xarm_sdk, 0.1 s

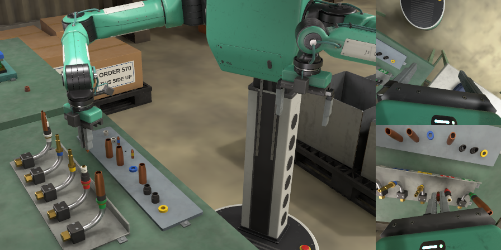R 640 -274 186, 0 0 -100, 10 99 0, 9. L 426 281 331, 0 0 -100, 0 100 0, 110. Base. Camera 1501 606 884, -75 -47 -47, -52 85 -1
right.set_servo_cartesian([639.7, -274.5, 185.9, -180.0, 0.1, 174.2])
right.set_gripper_position(66)
left.set_servo_cartesian([426.0, 281.5, 330.8, 179.9, -0.1, -179.9])
left.set_gripper_position(850)
base.move(0.0, 0.0, 0.0)

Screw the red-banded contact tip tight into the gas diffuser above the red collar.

right.set_servo_cartesian([671.3, -255.7, 189.5, -179.9, 0.0, 172.7])
right.set_gripper_position(0)
left.set_servo_cartesian([426.0, 281.9, 330.8, 179.9, -0.1, -179.9])
